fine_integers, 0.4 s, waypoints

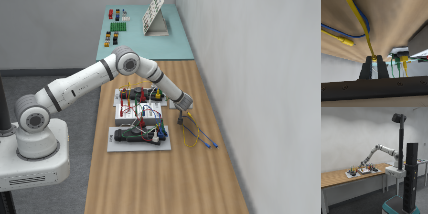R 724 339 52, 16 80 -58, -98 19 1, 11. Base. Camera 247 -1302 1051, 19 84 -51, 98 -22 1
72370,33932,5215,-14527,17751,7605,1068,0,0,0

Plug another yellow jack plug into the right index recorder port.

70101,33868,16370,-15172,18137,7914,0,0,1,0
